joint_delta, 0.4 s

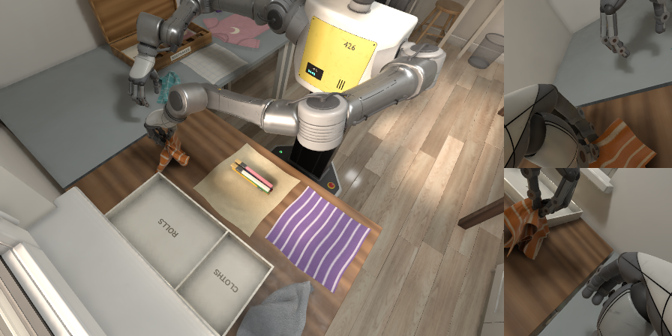R joints -4 82 2 123 71 -57 19, 525 -491 119, 0 0 -100, 96 26 0, 60, tips 12 13 134, 25 89 135, 6 89 135, -12 89 132. L joints 95 9 -88 78 74 -43 36, 616 -289 122, 0 0 -100, -47 88 0, 0, tips 19 -49 131, 25 -63 136, 6 -60 135, -11 -55 132. Torso joints 669. Base. Camera 881 251 774, -46 -32 -83, -64 77 6

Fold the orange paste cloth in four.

R500499498500498501500499t500500500i500500500m500499500r500500500 L523515505520507485528500t501481491i497518493m500506497r500500500 T501 B500500500
